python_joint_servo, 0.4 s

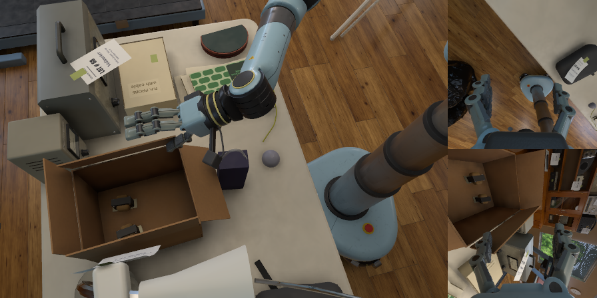R joints -9 39 112 -16 -70 156, 459 -545 292, 59 -64 -49, 34 -35 87, 104. L joints 52 0 60 0 -112 0, 614 241 317, 0 0 -100, 0 -100 0, 104. Torso joints 586. Camera 630 -284 891, -36 -19 -91, -53 85 3
right.servo_j([-0.149, 0.675, 1.961, -0.279, -1.220, 2.730])
right.gripper.move(0.104)
left.servo_j([0.902, 0.000, 1.055, 0.001, -1.952, 0.001])
left.gripper.move(0.104)
torso.move(0.586)

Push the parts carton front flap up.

right.servo_j([-0.186, 0.761, 1.987, -0.252, -1.280, 2.708])
left.servo_j([0.901, -0.001, 1.057, 0.000, -1.952, 0.001])
